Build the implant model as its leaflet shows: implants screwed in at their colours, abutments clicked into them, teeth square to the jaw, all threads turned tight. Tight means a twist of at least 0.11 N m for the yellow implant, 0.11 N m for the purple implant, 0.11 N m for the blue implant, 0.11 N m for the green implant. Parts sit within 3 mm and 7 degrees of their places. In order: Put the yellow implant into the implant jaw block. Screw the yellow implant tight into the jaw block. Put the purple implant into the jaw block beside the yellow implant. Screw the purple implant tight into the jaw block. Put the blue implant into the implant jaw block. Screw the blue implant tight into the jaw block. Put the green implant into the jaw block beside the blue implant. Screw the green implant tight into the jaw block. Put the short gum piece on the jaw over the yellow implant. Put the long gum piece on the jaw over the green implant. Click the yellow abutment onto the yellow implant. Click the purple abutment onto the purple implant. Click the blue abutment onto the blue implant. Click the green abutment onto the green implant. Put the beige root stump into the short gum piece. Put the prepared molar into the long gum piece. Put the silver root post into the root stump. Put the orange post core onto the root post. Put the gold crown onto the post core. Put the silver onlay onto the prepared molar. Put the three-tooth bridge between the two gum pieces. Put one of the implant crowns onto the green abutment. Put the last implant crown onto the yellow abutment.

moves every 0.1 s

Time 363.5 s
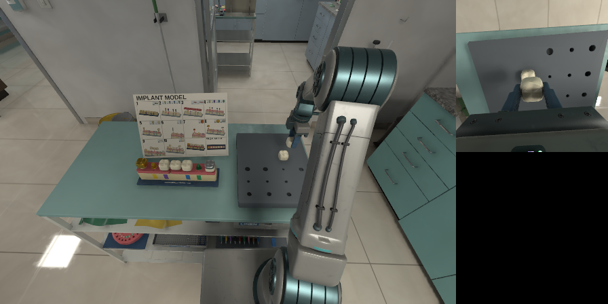C548 R566645393500600500501500400041e548538322

R445499490500501500500
R444499489e474491491
R444500489e474493492
R444500490
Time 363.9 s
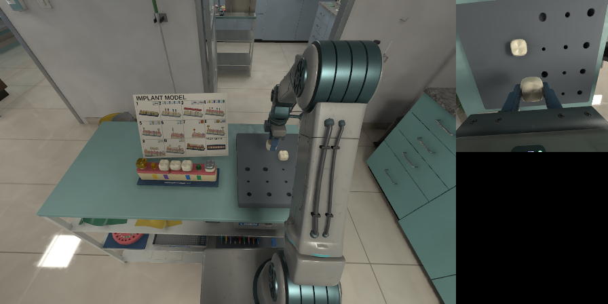C548 R543645389500600500500500400041e538535318

R445500489
R445499490
R444499489
R444500490500501500500
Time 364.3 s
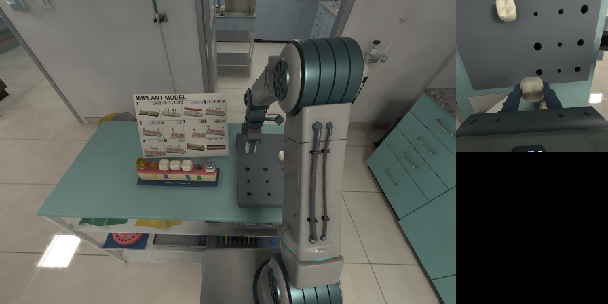C548 R521645385500600500500500400041e530534316

R444500490
R445500489
R445500489
R445500490
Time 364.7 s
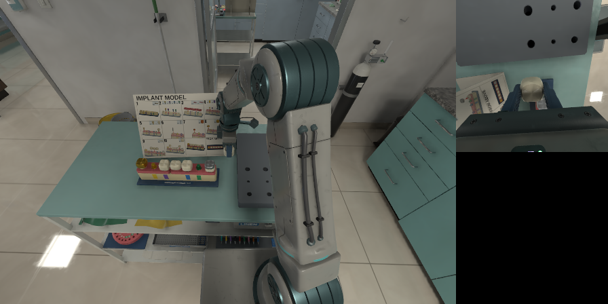C548 R502645382500600500499500400041e521534314

R444500490
R445501490
R449502490500501500500e474508500
R459506492e477508501
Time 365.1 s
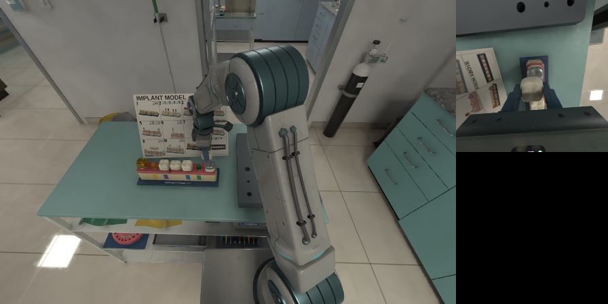C548 R477646377500600500498500400041e512536314

R471509494
R485507497
hold
R500500500
